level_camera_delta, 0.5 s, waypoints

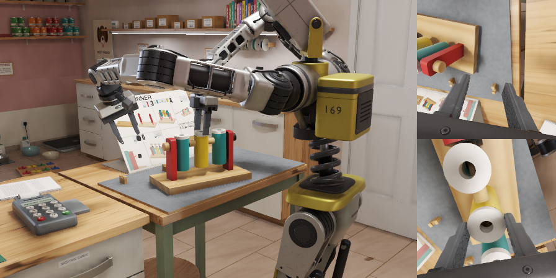R -26 340 1553, -8 100 -4, 51 0 -86, 48. L -244 309 1369, 23 91 35, -86 36 -36, 46. Base. Camera 1390, 0 23 97, 100 1 0

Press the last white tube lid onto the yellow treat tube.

R498503499505500491490 L500500500 B500500500
